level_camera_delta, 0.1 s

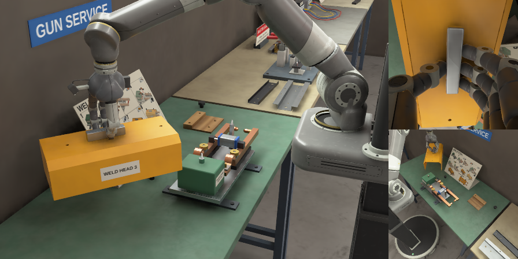R -240 580 1244, -4 100 5, -40 -6 92, 17, tips 0 -21 174, 30 19 177, 0 19 177, -30 19 177. Base. Camera 851, 0 42 91, 100 0 0

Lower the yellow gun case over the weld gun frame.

R531476532500476500485t500517493i500491497m500491497r500491497 B500500500
